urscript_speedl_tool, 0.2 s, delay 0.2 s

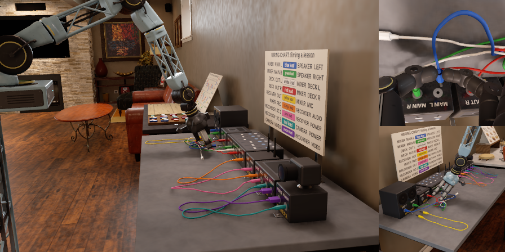R 79 429 1612, 40 90 16, -15 -10 98, 5, tips 0 -19 161, 30 120 161, 0 10 160, -30 125 157. Camera 469, -1 20 98, 100 3 0

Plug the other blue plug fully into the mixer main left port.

speedl(in_tool([-0.102, -0.005, 0.019, 0.14, -0.18, 0.25]), a=5)
rq_move(255)
set_thumb([0.000, 0.000, 0.000])
set_index([0.000, 0.000, 0.000])
set_middle([0.000, 0.000, 0.000])
set_ring([0.000, 0.000, 0.000])
